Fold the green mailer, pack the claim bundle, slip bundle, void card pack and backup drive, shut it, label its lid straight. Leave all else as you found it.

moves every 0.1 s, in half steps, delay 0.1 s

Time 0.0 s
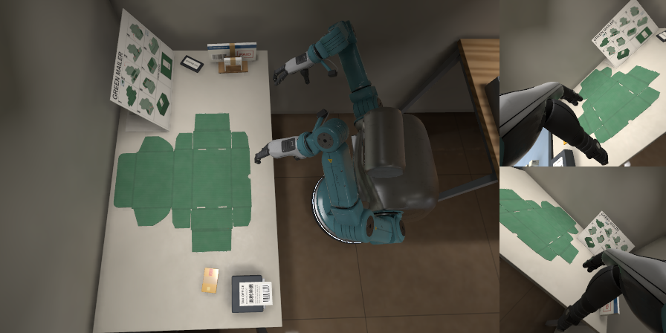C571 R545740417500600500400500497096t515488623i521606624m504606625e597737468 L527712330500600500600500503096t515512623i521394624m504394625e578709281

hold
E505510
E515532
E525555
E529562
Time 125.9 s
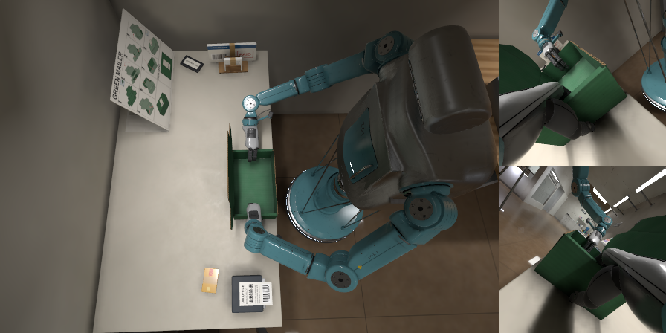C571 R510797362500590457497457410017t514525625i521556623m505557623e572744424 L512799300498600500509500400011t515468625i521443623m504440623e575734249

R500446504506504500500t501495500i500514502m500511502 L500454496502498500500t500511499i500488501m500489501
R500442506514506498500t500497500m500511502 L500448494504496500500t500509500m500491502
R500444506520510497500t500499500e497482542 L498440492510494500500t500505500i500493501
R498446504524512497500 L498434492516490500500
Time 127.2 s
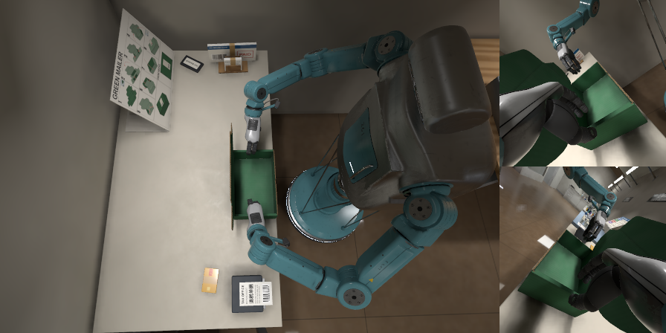C571 R510774365498598481485481403034t515522624i521571625m504571625e570737436 L512774298496599515520516403033t515478624i521429626m504429625e580730239

hold
hold
hold
R507484542502522498500t500495500i500506500m500506500
R516464584502544496500
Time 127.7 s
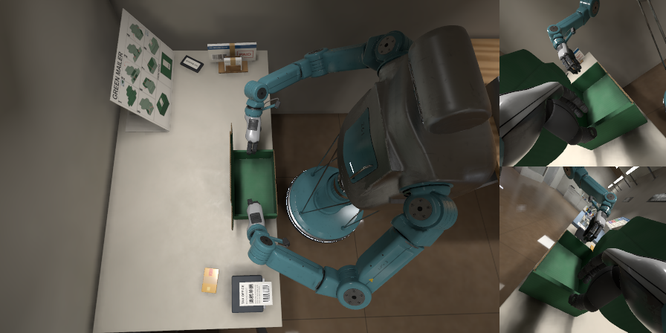C571 R510774366498598481483481403034t515522624i521571625m504571625e573737440 L512774298496599515520516403033t515478624i521429626m504429625e580730239

R519456603500552496500
R519458601498552496500
R517458598498550496500
R517458600500550494500
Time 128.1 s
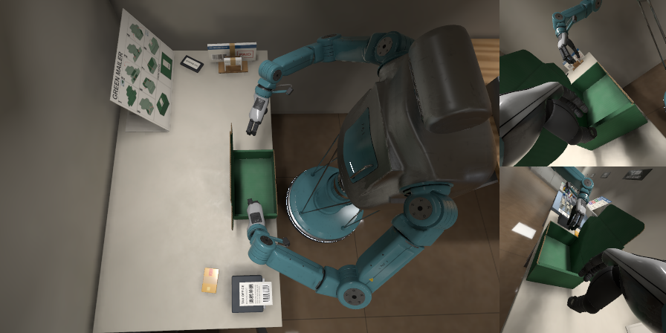C571 R514765388494598483447482417044t515517624i521577625m504577625e588732458 L512774298496599515520516403033t515478624i521429626m504429625e580730239

R517458600500552494500
R517458600500552494500
R517458600500552494500e563448550
R517458600500552494500e561448542
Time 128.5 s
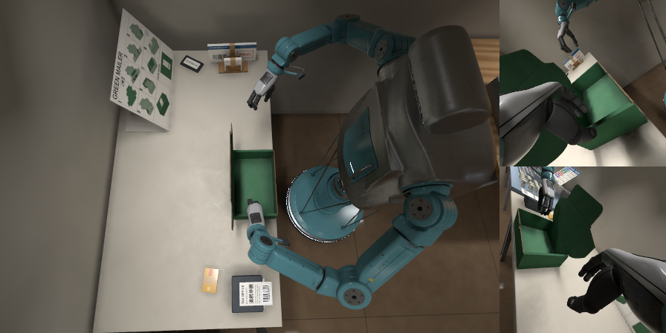C571 R518755410492599486419485443045t515517624i521577625m504577625e602721470 L512774298496599515520516403033t515478624i521429626m504429625e580730239

R517458598500552496500e559450534
R515460598500552496500e553464521
R509466598500554494500
R503474598500558494500
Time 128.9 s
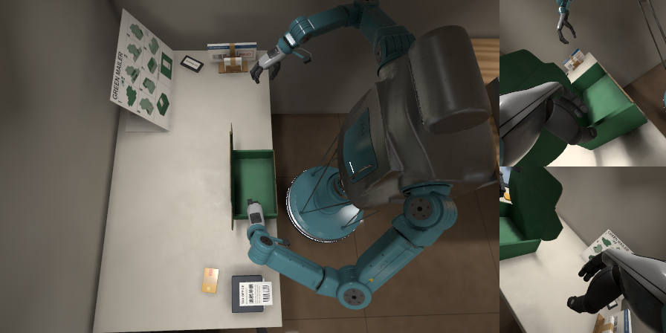C571 R521746431490599489403487478045t515517624i521577625m504577625e614714475 L512774298496599515520516403033t515478624i521429626m504429625e580730239

R492488590502558494500
R480500581502558492500
R468512575500558494500
R460522567500558494500
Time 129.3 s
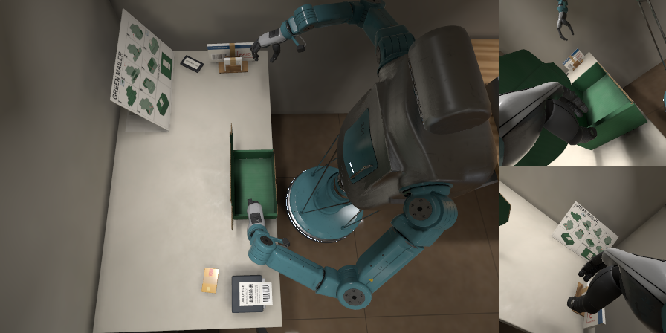C571 R517744451490599493404492525045t515517624i521577625m504577625e612714475 L512774298496599515520515403033t515478624i521429626m504429625e580730239

R454530561500558494500
R450534559502560494500
R446538557502558496500
R446538557500558496500
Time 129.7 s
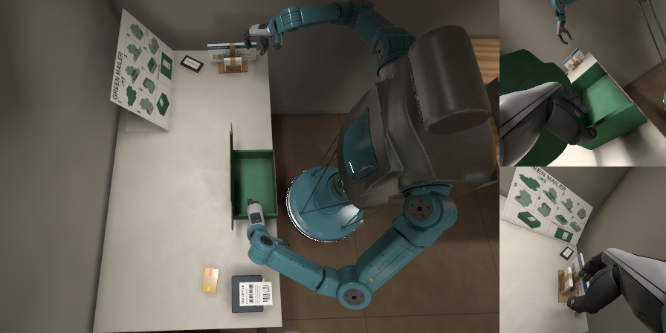C571 R508750463492600497420495560045t515517624i521577625m504577625e599718471 L512774298496599515520515403033t515478624i521429626m504429625e580730239

R447538555500558494500
R447538553500558494500
R445538553500556494500
R447538553502556496500
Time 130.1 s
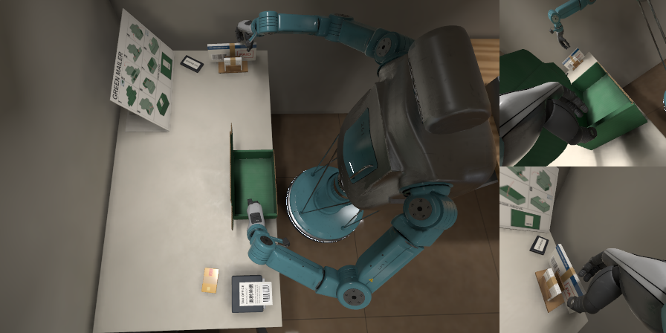C571 R496759477496600499457499590045t515517624i521577625m504577625e581724461 L512774298496599515520515403033t515478624i521429626m504429625e580730239

R451534547502552496500
R455530541502546496500
R465524529502534496500
R482512512502516498500
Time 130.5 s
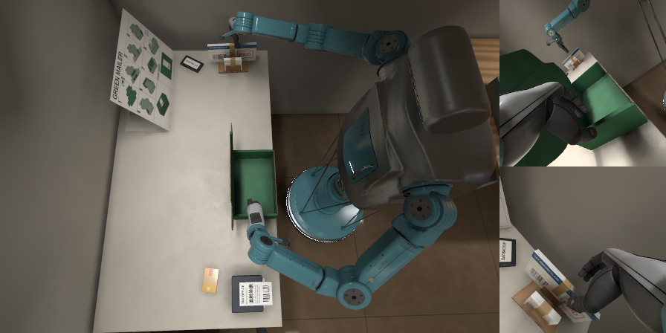C571 R488764486499600500487499599045t515517624i521577625m504577625e563719449 L512774298496599515520515403033t515478624i521429626m504429625e580730239

R494504502 L500500500
R500502498500500500500
hold
hold
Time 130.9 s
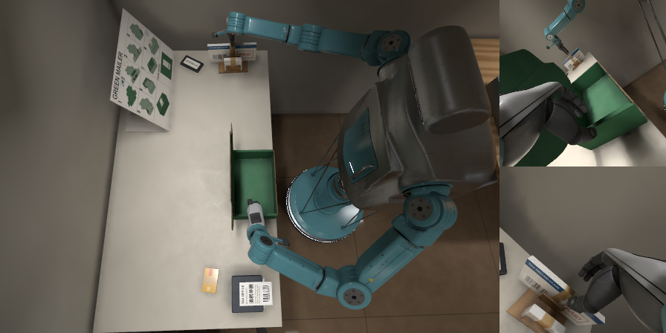C571 R486765487499600501492499600045t515517624i521577625m504577625e561719448 L512774298496599515520515403033t515478624i521429626m504429625e580730239

R498500498
R500502500t500503500i500499500m500498500
R500522500t500506500i500496500m500495500
R500548500
